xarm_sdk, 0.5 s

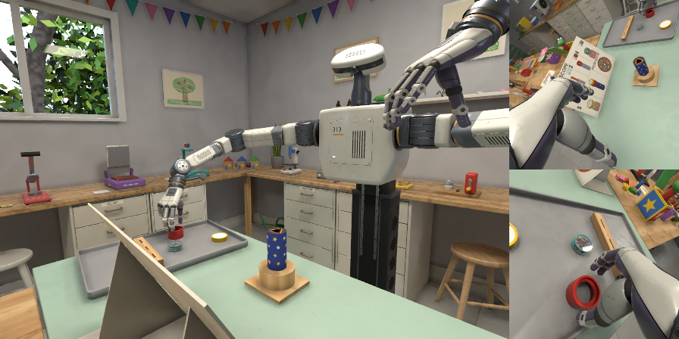R 580 -457 56, 0 0 -100, 79 62 0, 71, tips 15 3 125, 24 90 126, 6 90 125, -10 40 66, -22 39 59. L 498 322 403, 0 0 -100, -66 75 0, 96, tips 15 12 123, 21 -106 124, 4 -106 125, -13 -107 122, -28 -104 102. Base. Camera 1016 450 389, -68 -72 -14, -73 69 -2
right.set_servo_cartesian([579.9, -457.3, 56.1, -179.9, 0.0, 128.3])
right.set_gripper_position(633)
right.move_thumb(14.6, 3.2, 124.6)
right.move_index(23.8, 89.6, 125.5)
right.move_middle(6.2, 89.6, 125.3)
right.move_ring(-9.8, 40.1, 66.0)
right.move_little(-21.7, 39.1, 59.2)
left.set_servo_cartesian([498.1, 322.2, 403.0, -179.9, 0.2, -138.5])
left.set_gripper_position(850)
left.move_thumb(15.1, 12.0, 123.1)
left.move_index(21.1, -105.7, 124.2)
left.move_middle(4.0, -106.2, 125.3)
left.move_ring(-12.5, -106.9, 121.5)
left.move_little(-28.1, -104.4, 102.2)
base.move(0.0, 0.0, 0.0)

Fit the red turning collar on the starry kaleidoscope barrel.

right.set_servo_cartesian([581.0, -458.2, 34.5, -180.1, 0.1, 128.2])
right.set_gripper_position(632)
right.move_thumb(14.5, 3.0, 124.1)
right.move_index(24.1, 89.5, 125.5)
right.move_middle(6.5, 89.5, 125.3)
right.move_ring(-9.9, 40.4, 65.8)
right.move_little(-21.3, 39.4, 58.8)
left.set_servo_cartesian([498.3, 322.0, 403.1, -179.9, 0.2, -138.5])
